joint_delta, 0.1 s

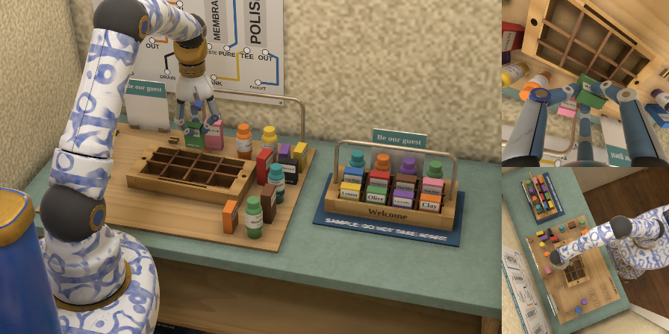R joints 10 34 7 89 -4 56 -88, 568 -41 134, 0 1 -100, 7 100 1, 20, tips 0 -18 145, 16 8 146, -16 9 147. Torso joints 537. Base. Camera -830 -599 1091, 78 24 -58, 27 -96 -3

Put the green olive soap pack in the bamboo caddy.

R534510497496495496457485t500514492i477490486m523490486
